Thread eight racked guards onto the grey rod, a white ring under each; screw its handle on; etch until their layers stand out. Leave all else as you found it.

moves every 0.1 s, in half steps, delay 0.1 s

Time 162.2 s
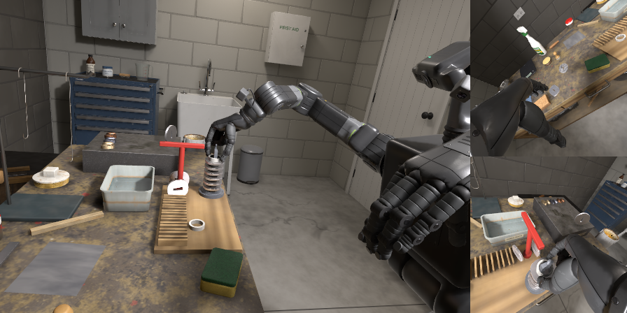C518 R496568457479594473421500561026t515517624i515571626m507545566r490542559l478540554e569529522 L560543326500600500599500516096t515512623i521394624m504394625r487393622l472396602e630529276

R502492502t500484500i500518500m500500506
R502480502500504500500t500487500i500514500m500499505r500500502l500500502e503484495
R502460500502500500500t500493500m500500503
R501440494504496499500t500498500m500500502r500500502
R497436486510488498500r500500502l501500502
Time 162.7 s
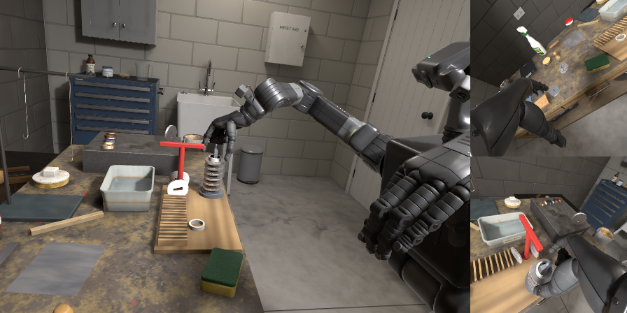C518 R496565458478594474423500564054t515499625i515593626m507543573r490541562l478540557e569526521 L560543326500600500599500516096t515512623i521394624m504394625r487393622l472396602e630529276

R491446477518478498500t500501500r500500502
R487462466528468496500
R485478458536460494500r500499501l500499501
R484488454538456494500r500499501
R482494453538454496500
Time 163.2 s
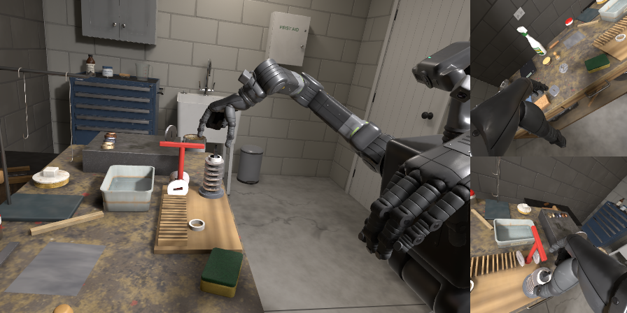C518 R494555453484597484413494550054t515500625i515593626m507544574r490541565l478540559e565519513 L560543326500600500599500516096t515512623i521394624m504394625r487393622l472396602e630529276

R482496453538454496500r500499501l501500501
R480500457540452495500
R474514467540454495500e479488460
R467534479538454496500
R459556490538454494500
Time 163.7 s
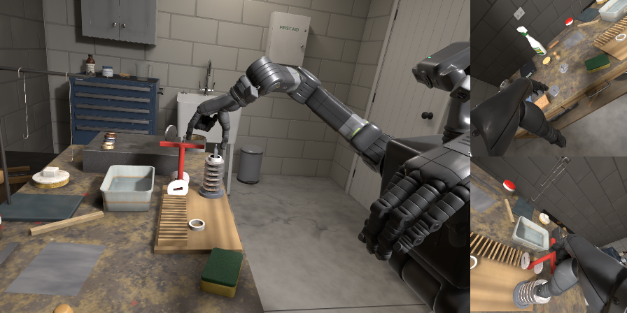C518 R489555442489598515401488505054t515500625i515593626m507544574r490540566l479539560e559515502 L560543326500600500599500516096t515512623i521394624m504394625r487393622l472396602e630529276

R452574504538454494500
R449584511536456496500
R452586513532462497500
R463580510526468496500
R475572507518478498500
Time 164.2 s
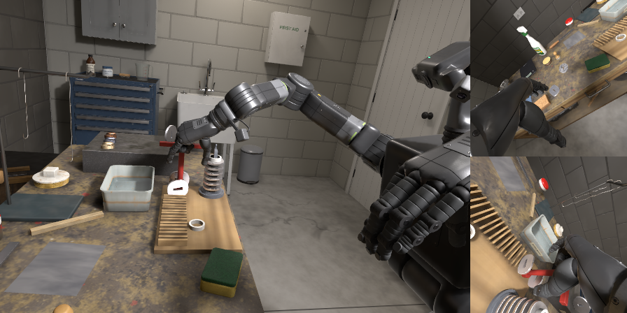C518 R477572442483590539406496467054t515500625i515593626m507544574r490540566l479539560e553522497 L560543326500600500599500516096t515512623i521394624m504394625r487393622l472396602e630529276

R489556504510488500500
R497540503
R502520502
R502506502
R502500502
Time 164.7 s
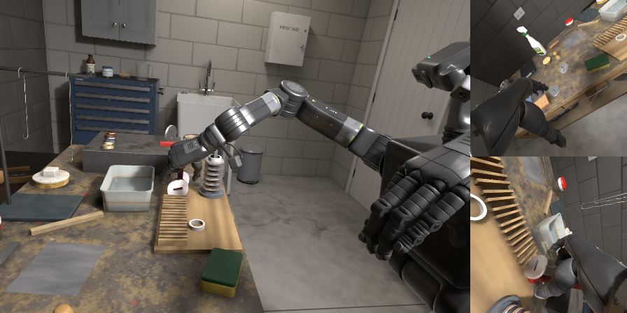C518 R473585443479587546410501457054t515500625i515593626m507544574r490540566l479539560e550527496 L560543326500600500599500516096t515512623i521394624m504394625r487393622l472396602e630529275

hold
hold
R500512502t500505500i501497500
R498524502t500510500i501491500
R498534502t500511500i500490500
R498530502498502500500t500510500i500490500
